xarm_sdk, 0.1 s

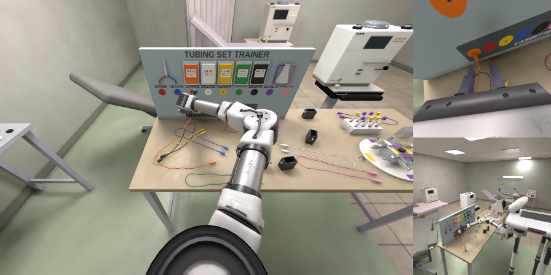R 976 78 111, 69 -8 -72, -13 -99 -2, 32. Base. Head 0 45. Camera 251 0 626, 71 0 -71, 0 -100 0
arm.set_servo_cartesian([975.5, 78.1, 110.6, -178.5, -43.7, -8.5])
arm.set_gripper_position(250)
base.move(0.0, 0.0, 0.0)
head.move(0.0, 45.0)

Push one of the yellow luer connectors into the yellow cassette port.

arm.set_servo_cartesian([944.5, 69.0, 109.0, -178.9, -40.7, -22.7])
base.move(0.2, 0.0, 0.0)
head.move(0.2, 45.0)
